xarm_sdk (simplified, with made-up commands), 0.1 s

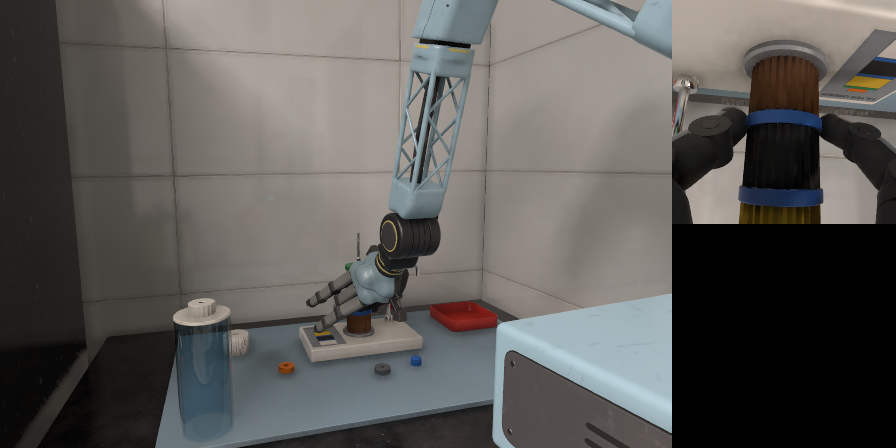R 835 28 99, 72 2 -70, -3 100 0, 51, tips 0 -39 176, 30 104 172, 0 36 178, -30 105 172. Camera -33 414 415, 93 -35 -13, -36 -93 -1
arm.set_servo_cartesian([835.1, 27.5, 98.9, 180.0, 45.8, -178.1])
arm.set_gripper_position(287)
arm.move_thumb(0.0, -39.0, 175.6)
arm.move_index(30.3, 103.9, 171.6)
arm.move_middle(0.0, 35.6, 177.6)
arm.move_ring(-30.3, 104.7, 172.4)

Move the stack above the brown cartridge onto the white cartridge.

arm.set_servo_cartesian([836.3, 28.5, 107.7, 180.0, 46.0, -178.1])
arm.set_gripper_position(203)
arm.move_thumb(0.0, -19.4, 170.6)
arm.move_index(30.3, 94.9, 175.6)
arm.move_middle(0.0, 6.1, 168.6)
arm.move_ring(-30.3, 108.1, 170.5)
